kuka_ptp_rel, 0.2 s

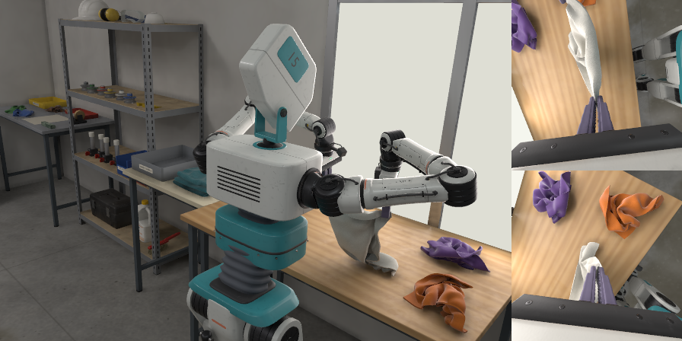R joints 121 67 -102 128 -77 89 132, 375 -255 253, 16 5 -99, -94 -31 -17, 6. L joints 116 10 -95 107 -75 83 0, 367 -29 253, 17 -2 -99, -98 10 -17, 6. Torso joints 378. Base. Camera -963 -837 852, 72 62 -32, 66 -75 3

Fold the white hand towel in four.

R: PTP_REL {A1 3.25, A2 -3.68, A3 2.45, A4 -2.89, A5 3.96, A6 2.43, A7 4.96}
R: GRIP(7.4)
L: PTP_REL {A1 2.73, A2 3.42, A3 2.35, A4 -0.55, A5 2.43, A6 2.91, A7 -2.37}
L: GRIP(7.2)
